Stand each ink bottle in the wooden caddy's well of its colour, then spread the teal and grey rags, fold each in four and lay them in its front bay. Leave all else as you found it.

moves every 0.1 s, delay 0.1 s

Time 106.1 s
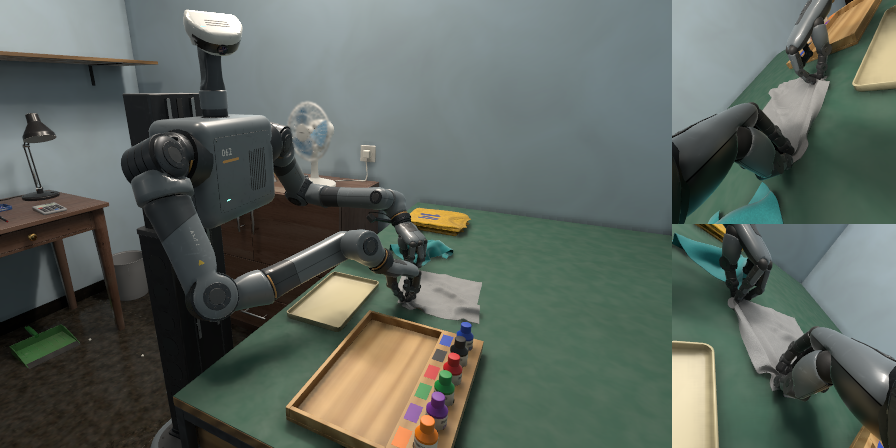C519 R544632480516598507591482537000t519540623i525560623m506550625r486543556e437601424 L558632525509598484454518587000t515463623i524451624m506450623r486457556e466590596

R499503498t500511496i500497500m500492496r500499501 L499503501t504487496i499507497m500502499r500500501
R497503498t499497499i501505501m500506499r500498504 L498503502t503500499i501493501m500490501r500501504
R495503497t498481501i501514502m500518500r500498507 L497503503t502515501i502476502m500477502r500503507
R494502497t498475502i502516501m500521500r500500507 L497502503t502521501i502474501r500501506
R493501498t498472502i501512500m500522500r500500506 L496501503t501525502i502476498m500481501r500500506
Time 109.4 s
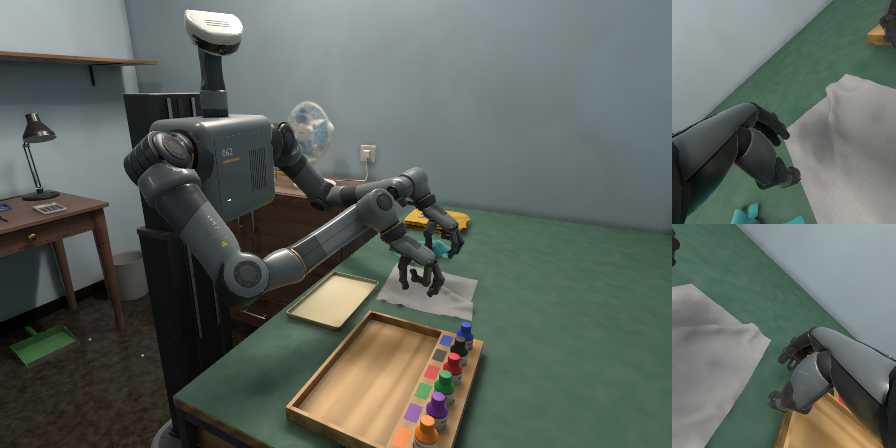C519 R549616461501600500589499455045t517516624i526578625m506577625r487540566e455589421 L578616516500600499413500548046t517484624i526422625m506422625r487460566e489591582

hold
R499500500500500500500
L500499500500500500500
hold
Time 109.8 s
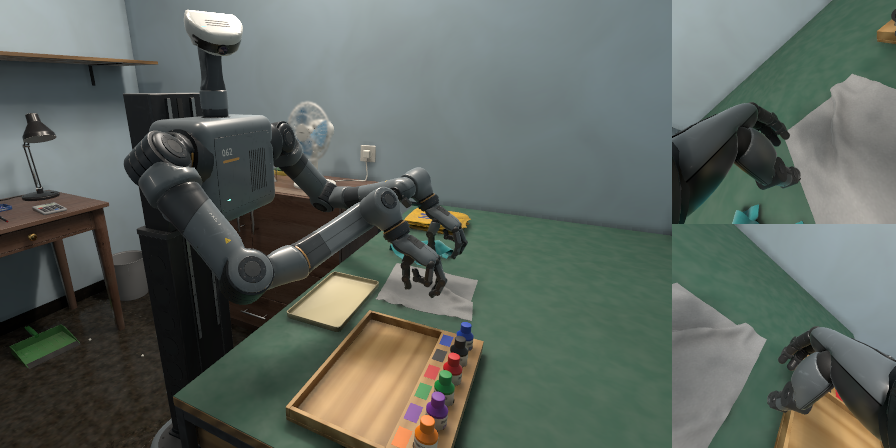C519 R549615461500600500588500453045t517516624i526578625m506577625r487540566e455589421 L579615516500600500412500547046t517484624i526422625m506422625r487460566e490591581

hold
R503504504500499500500 L499505501
R506510510500498500500e506494500 L498511501
R510516516500496500500e511490500 L497517502
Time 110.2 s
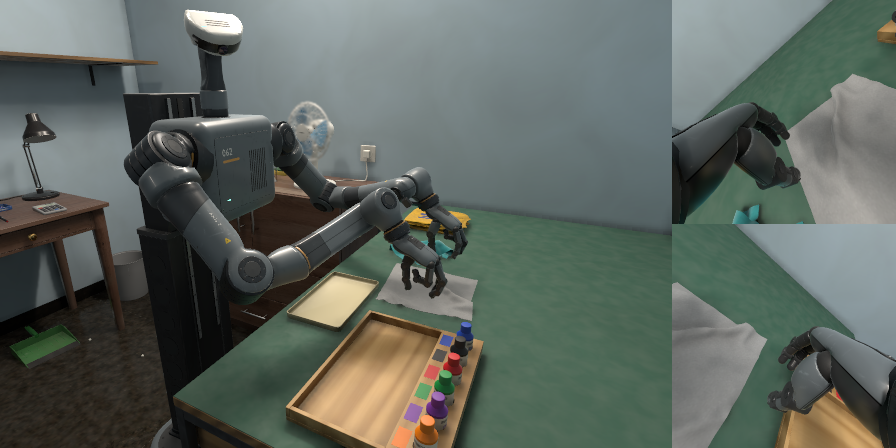C519 R550617462500600500589500454045t517516624i526578625m506577625r487540566e457588421 L579617516500600500412500547046t517484624i526422625m506422625r487460566e489592581

R513520518500496500500e511493506 L496520502500501500500
R514521520500495500500 L496522501
R512521519500495500500 L496521501
R508520514 L497521501500501500500
